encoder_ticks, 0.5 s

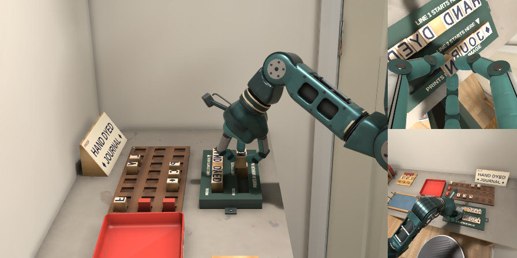R joints 60 -9 127 17 -84 106, 233 -306 80, -13 -49 -86, -98 -7 19, 20, tips 0 -21 152, 12 7 150, -18 11 152. Torso joints 707. Camera 713 736 601, -31 -87 -37, -94 35 -3
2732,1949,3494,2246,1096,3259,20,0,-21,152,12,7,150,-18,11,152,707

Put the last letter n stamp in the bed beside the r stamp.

2731,1931,3481,2245,1124,3251,6,0,-15,150,12,7,150,-12,7,150,707
